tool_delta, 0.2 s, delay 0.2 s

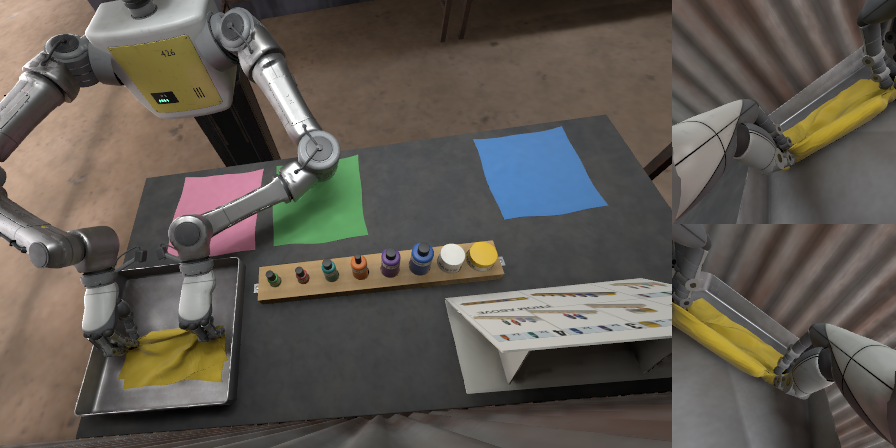R -562 725 140, 2 95 -31, 7 -31 -95, 3, tips 18 44 134, 25 60 136, 6 67 134, -11 57 131. L -378 724 153, 2 95 -31, -7 31 95, 0, tips 17 -41 135, 26 -54 136, 6 -53 136, -11 -51 131. Base. Camera 759, -11 86 49, 99 12 0

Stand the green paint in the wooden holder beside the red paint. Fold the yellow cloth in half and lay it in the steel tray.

R499491505500500500497t501515494i498488496m500499500 L499509505500500500500t502481493i497511496m500508496r500499500
